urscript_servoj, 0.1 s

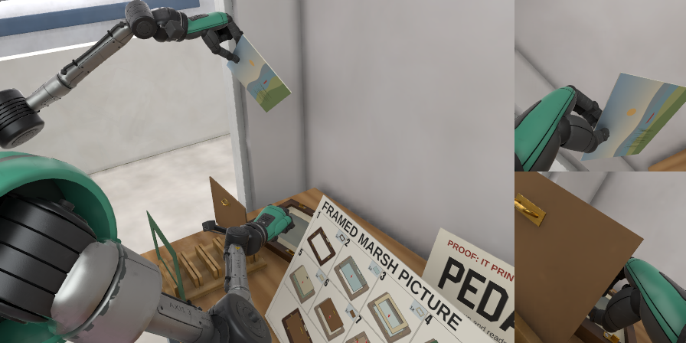R joints 31 23 -50 72 -38 -37 90, 646 -142 62, 59 2 -81, 80 -12 59, 23, tips 15 27 124, 23 65 125, 6 64 125, -10 40 64, -21 39 58. L joints 83 13 -53 73 44 -54 22, 662 -62 504, 49 -27 -82, -70 44 -56, 0, tips 14 -39 124, 24 -51 125, 5 -50 125, -10 -43 56, -22 -42 51. Torso joints 385. Base. Camera -153 -583 714, 76 46 -46, 48 -87 -8
servoj([0.5496, 0.3932, -0.8782, 1.2506, -0.6678, -0.6494, 1.5774]) # right
rq_move(194) # right
set_thumb([0.015, 0.027, 0.124]) # right
set_index([0.023, 0.065, 0.125]) # right
set_middle([0.006, 0.064, 0.125]) # right
set_ring([-0.010, 0.040, 0.064]) # right
set_little([-0.021, 0.039, 0.058]) # right
servoj([1.4529, 0.2213, -0.9290, 1.2795, 0.7700, -0.9341, 0.3881]) # left
rq_move(255) # left
set_thumb([0.014, -0.039, 0.124]) # left
set_index([0.024, -0.051, 0.125]) # left
set_middle([0.005, -0.050, 0.125]) # left
set_ring([-0.010, -0.043, 0.056]) # left
set_little([-0.022, -0.042, 0.051]) # left
set_torso([0.385])
set_base([0.000, 0.000, 0.0000])

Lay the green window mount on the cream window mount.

servoj([0.5561, 0.4151, -0.8740, 1.3075, -0.6050, -0.6780, 1.5181]) # right
rq_move(203) # right
set_thumb([0.015, 0.029, 0.124]) # right
set_index([0.024, 0.064, 0.125]) # right
set_middle([0.006, 0.065, 0.125]) # right
set_ring([-0.010, 0.041, 0.066]) # right
set_little([-0.021, 0.039, 0.059]) # right
set_thumb([0.014, -0.053, 0.119]) # left
set_index([0.022, -0.046, 0.123]) # left
set_middle([0.005, -0.042, 0.120]) # left
set_ring([-0.011, -0.042, 0.056]) # left
set_little([-0.021, -0.041, 0.052]) # left
